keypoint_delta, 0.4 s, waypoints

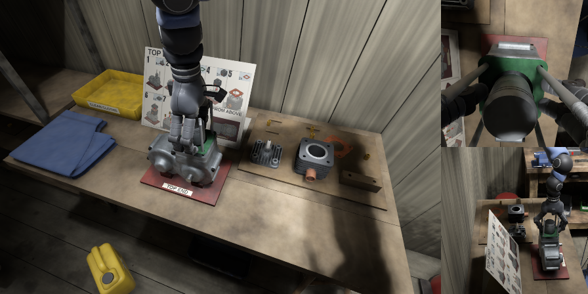R -68 412 418, 2 100 0, -33 0 -94, 66, tips 0 -46 172, 15 43 172, -15 43 172. Base. Camera 606, 0 74 68, 100 0 0

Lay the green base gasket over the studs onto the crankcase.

R500498500505499515494499484t500490505i500511506m500511506 B500500500
